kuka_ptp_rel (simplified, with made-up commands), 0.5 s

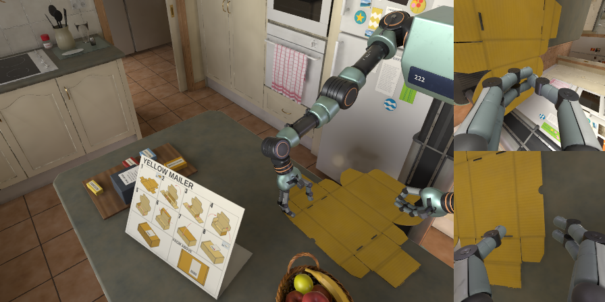R joints 58 -5 23 22 -90 6, 623 -92 92, -19 40 -90, 98 -2 -21, 72, tips 0 -45 146, 12 44 147, -12 44 147. L joints -5 15 114 65 -97 107, 384 114 135, 0 -77 -64, 0 -64 77, 0, tips 0 5 144, 12 -3 146, -12 -3 146. Torso joints 878. Base. Camera 1219 407 942, -41 -66 -63, -83 56 -4

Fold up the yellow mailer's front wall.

R: PTP_REL {A1 -1.41, A2 -0.69, A3 -5.43, A4 -1.38, A5 9.73, A6 -1.46}
R: GRIP(72.4)
L: PTP_REL {A1 -14.94, A2 -9.10, A3 3.10, A4 -10.09, A5 4.32, A6 -10.92}
L: SET_index({index_x 0.0, index_y 0.9, index_z 0.1})
L: SET_middle({middle_x 0.0, middle_y 0.9, middle_z 0.1})
